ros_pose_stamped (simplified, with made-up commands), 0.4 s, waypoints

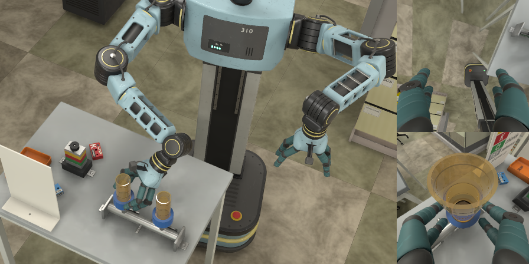R 608 -204 119, 42 -55 -73, -80 -60 0, 59, tips 19 -38 131, 19 38 132, -19 38 131, -19 -37 131. L 522 255 324, 0 0 -100, 0 -100 0, 112, tips 19 66 131, 19 -66 131, -19 -66 131, -19 66 131. Base. Camera 1599 89 1720, -62 -7 -78, -19 98 7
right_pose: {position: {x: 0.6075, y: -0.2045, z: 0.1194}, orientation: {x: 0.832, y: -0.414, z: 0.331, w: 0.163}}
right_gripper: {position: 0.0594}
right_thumb: {thumb_x: 0.0191, thumb_y: -0.0377, thumb_z: 0.1310}
right_index: {index_x: 0.0186, index_y: 0.0379, index_z: 0.1316}
right_middle: {middle_x: -0.0186, middle_y: 0.0380, middle_z: 0.1312}
right_ring: {ring_x: -0.0186, ring_y: -0.0374, ring_z: 0.1312}
left_pose: {position: {x: 0.5223, y: 0.2549, z: 0.3240}, orientation: {x: 1.000, y: 0.001, z: -0.001, w: 0.002}}
left_gripper: {position: 0.1117}
left_thumb: {thumb_x: 0.0186, thumb_y: 0.0661, thumb_z: 0.1310}
left_index: {index_x: 0.0186, index_y: -0.0661, index_z: 0.1310}
left_middle: {middle_x: -0.0186, middle_y: -0.0661, middle_z: 0.1310}
left_ring: {ring_x: -0.0186, ring_y: 0.0661, ring_z: 0.1310}
base: {forward: 0.0000, left: 0.0000, turn_left: 0.000}

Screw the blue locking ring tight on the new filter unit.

right_pose: {position: {x: 0.6093, y: -0.2102, z: 0.1269}, orientation: {x: 0.921, y: -0.004, z: 0.389, w: -0.005}}
right_gripper: {position: 0.0616}
right_thumb: {thumb_x: 0.0182, thumb_y: -0.0387, thumb_z: 0.1310}
right_index: {index_x: 0.0186, index_y: 0.0396, index_z: 0.1306}
right_middle: {middle_x: -0.0186, middle_y: 0.0393, middle_z: 0.1312}
right_ring: {ring_x: -0.0186, ring_y: -0.0387, ring_z: 0.1312}
left_pose: {position: {x: 0.5217, y: 0.2537, z: 0.3246}, orientation: {x: 1.000, y: 0.001, z: 0.000, w: 0.001}}
base: {forward: 0.0002, left: -0.0001, turn_left: -0.001}
